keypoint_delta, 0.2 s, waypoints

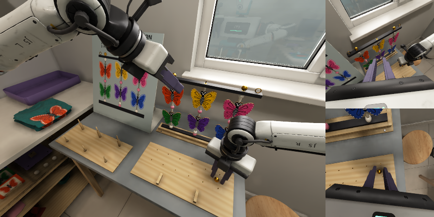R 209 507 245, 4 100 4, 74 0 -68, 26. L 35 180 346, 55 72 43, 62 0 -79, 23. Base. Camera 1252, 0 60 80, 100 0 0

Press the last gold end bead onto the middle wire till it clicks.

R512502512478500478478500478 L499500500502500500502500500 B500500500
